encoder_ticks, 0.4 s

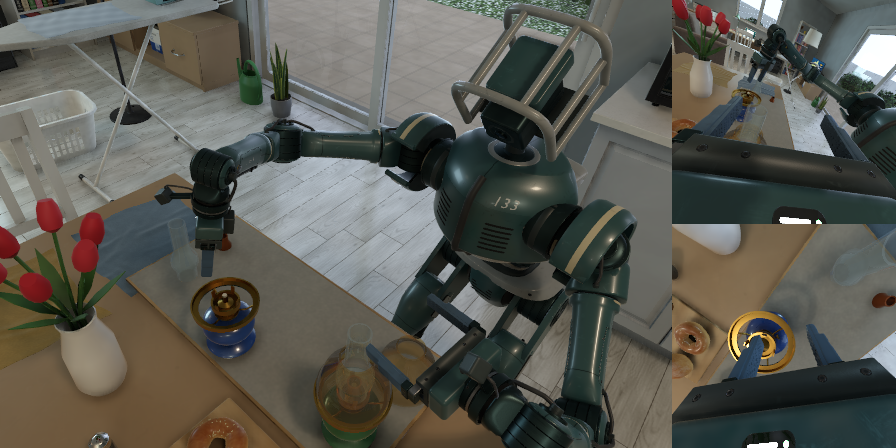R joints 93 40 -72 74 -102 104 62, 578 -286 199, 16 -7 -99, -51 -86 -2, 61. L joints 52 27 -7 90 -64 89 -31, 485 140 331, -3 -100 -7, -98 2 17, 110. Torso joints 260. Base. Camera 857 387 880, -52 -56 -64, -76 65 4
3106,2503,1227,2890,891,3231,2756,61,2643,2355,1972,3067,1320,3056,1695,110,260,0,0,2048

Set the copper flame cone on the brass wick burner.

3062,2723,1243,3153,830,3136,2731,46,2643,2355,1972,3068,1320,3055,1696,110,260,0,0,2048
